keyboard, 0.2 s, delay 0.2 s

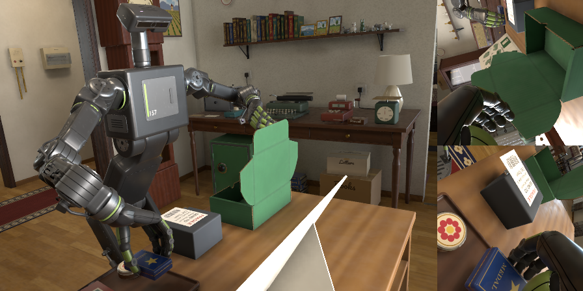R -178 410 673, 25 94 -22, 53 5 85, 51, tips 16 13 124, 21 79 125, 4 79 126, -13 78 121, -27 75 109. L 171 272 1235, 70 48 -53, 60 0 80, 57, tips 15 -10 124, 21 -83 125, 4 -82 125, -12 -83 122, -27 -85 109. Base. Camera 490, -2 25 97, 100 7 0

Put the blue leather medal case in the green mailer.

R> d19 r10 w39 e1 x15 L> x1
